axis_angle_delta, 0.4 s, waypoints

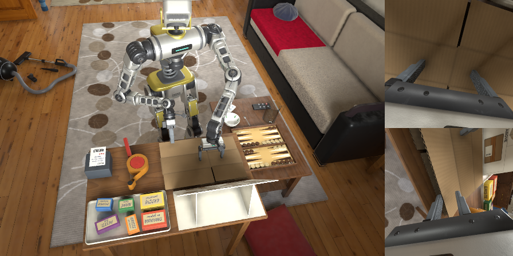R 357 -180 48, 66 -21 -72, 68 -21 70, 32. L 536 -32 26, 18 -8 -98, -30 -95 2, 110. Base. Camera 1179 -544 1215, -56 33 -76, 47 88 4

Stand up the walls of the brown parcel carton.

right position: 2.9 -0.9 4.0; rotation: -0.06 -0.99 -0.11 0.7; gripper: 3.1
left position: -0.1 0.1 -1.1; rotation: 0.79 0.19 -0.59 0.4; gripper: 11.0
